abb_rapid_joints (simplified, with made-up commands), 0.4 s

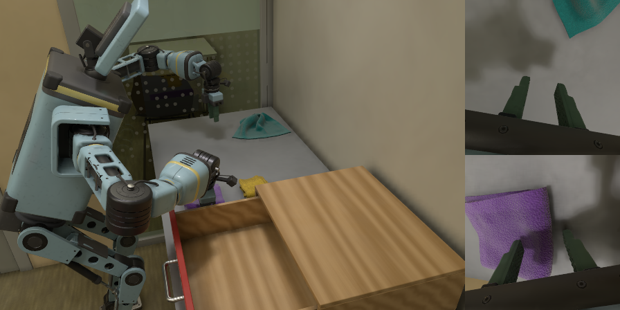R joints 107 83 -90 129 93 -65 -131, 374 -307 31, 2 34 -94, -10 -93 -34, 56. L joints 128 34 -99 88 -83 85 62, 571 184 105, 0 0 -100, 14 -99 0, 36. Torso joints 350. Base. Camera 141 -1302 793, 28 82 -50, 94 -35 -5
T_ROB_R: MoveAbsJ [106.5,83.0,-89.8,129.2,93.3,-65.0,-131.1], v10, fine, tool0;
T_ROB_R: g_MoveTo 56.0;
T_ROB_L: MoveAbsJ [128.5,33.8,-99.0,88.0,-83.4,85.4,61.7], v10, fine, tool0;
T_ROB_L: g_MoveTo 36.0;
Set_torso [350.3];
Set_base [0.0,0.0,0.0];

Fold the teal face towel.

T_ROB_R: MoveAbsJ [110.8,79.7,-86.0,132.0,92.4,-75.3,-118.8], v100, fine, tool0;
T_ROB_L: MoveAbsJ [128.2,33.1,-98.9,87.0,-83.5,85.5,58.2], v10, fine, tool0;
Set_base [0.1,-0.2,0.0];
